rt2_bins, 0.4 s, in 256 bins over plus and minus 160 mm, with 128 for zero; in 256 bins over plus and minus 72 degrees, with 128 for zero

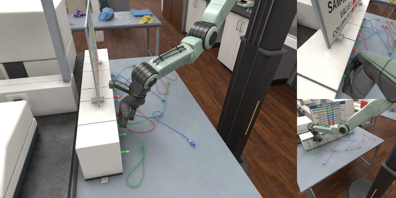R 688 340 109, 33 38 -86, 1 -92 -40, 0, tips 19 43 129, 24 67 132, 8 54 76, -13 51 67. Base. Camera 685 953 680, -15 -80 -58, -98 18 0

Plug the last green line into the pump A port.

0 128 128 128 128 128 128 251 128 123 129 127 133 129 128 128 128 128 128 128 128 128 128
